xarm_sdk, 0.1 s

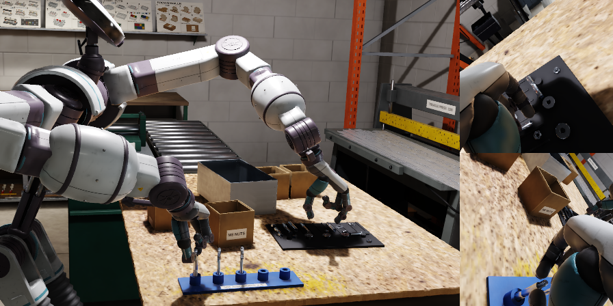R 431 -401 73, 20 2 -98, 35 93 9, 7, tips 24 39 133, 26 77 135, 9 54 92. L 784 -29 61, -17 -4 -98, -97 -18 18, 41, tips 22 -16 147, 22 -100 148, 9 -55 93. Base. Camera 481 -1726 615, 1 98 -21, 100 0 4
right.set_servo_cartesian([431.1, -401.4, 72.5, 175.0, 10.3, 158.8])
right.set_gripper_position(47)
right.move_thumb(24.1, 38.7, 133.0)
right.move_index(26.5, 77.3, 134.8)
right.move_middle(8.6, 54.2, 92.3)
left.set_servo_cartesian([784.0, -28.5, 60.9, 169.9, -0.3, -79.5])
left.set_gripper_position(295)
left.move_thumb(21.7, -15.7, 146.6)
left.move_index(21.5, -99.9, 148.4)
left.move_middle(8.7, -54.7, 92.9)
base.move(0.0, 0.0, 0.0)

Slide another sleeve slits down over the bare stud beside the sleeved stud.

right.set_servo_cartesian([431.1, -401.4, 91.5, 174.9, 10.3, 158.7])
right.set_gripper_position(46)
right.move_thumb(23.9, 38.8, 133.0)
right.move_index(26.5, 77.0, 134.7)
right.move_middle(8.3, 54.2, 92.9)
left.set_servo_cartesian([783.9, -28.4, 61.1, 169.9, -0.3, -79.5])
left.move_thumb(21.6, -15.6, 146.5)
left.move_index(21.1, -99.8, 148.4)
left.move_middle(8.8, -54.5, 92.5)
